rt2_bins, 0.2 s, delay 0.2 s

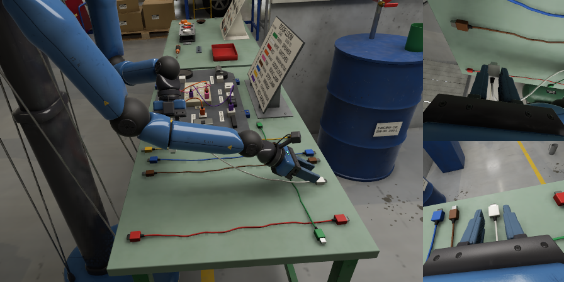R 714 -140 43, 85 7 -53, 8 -100 0, 37. L 300 -82 123, 5 -58 -82, 100 9 0, 23. Base. Camera 469 -830 634, -5 82 -56, 100 4 -4

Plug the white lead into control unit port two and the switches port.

0 129 128 121 128 129 128 155 128 128 128 128 128 128 255 128 128 128
